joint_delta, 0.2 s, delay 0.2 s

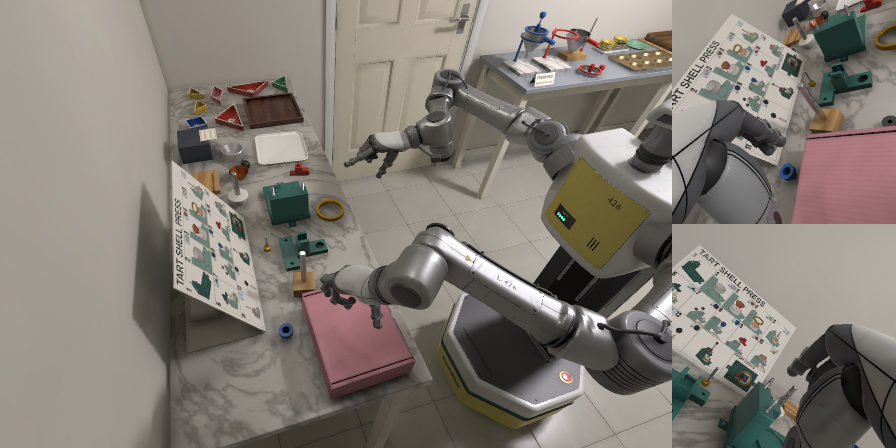R joints 47 85 -47 138 20 -73 83, 621 -335 1011, 52 -12 -85, 85 -7 53, 72, tips 9 -10 133, 16 110 135, 7 47 80, -11 43 71. L joints 91 41 -65 70 97 -65 -6, 796 76 1010, 0 0 -100, -59 81 0, 104, tips 9 10 133, 25 -113 135, 7 -113 136, -11 -44 71. Torso joints 584. Base. Camera 972 449 1680, -23 -65 -73, -95 30 3

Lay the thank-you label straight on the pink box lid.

R499500500499500502500501t500500500i500501499m500500500r500500499 L500499500498500499500499t500499500i500500500m500501500r500500500 B510392552
